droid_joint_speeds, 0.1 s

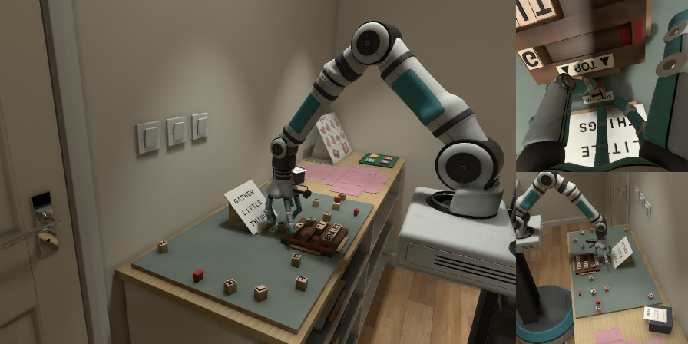R joints 12 38 107 0 35 -36, 561 -109 62, -1 0 -100, 92 40 -1, 42, tips 0 -29 147, 112 -36 129, 16 23 147, -17 23 147, -112 -36 130. Torso joints 702. Base. Camera 122 889 566, 45 -84 -30, -88 -48 3

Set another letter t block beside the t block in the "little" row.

[0.00, 0.06, -0.01, 0.00, -0.05, 0.00, 0.78, 0.000, 0.049, 0.000, 0.000, 0.000, 0.000, -0.018, -0.036, 0.001, 0.035, -0.045, -0.001, 0.014, -0.002, 0.015, 0.000, 0.000, 0.000, 0.00]
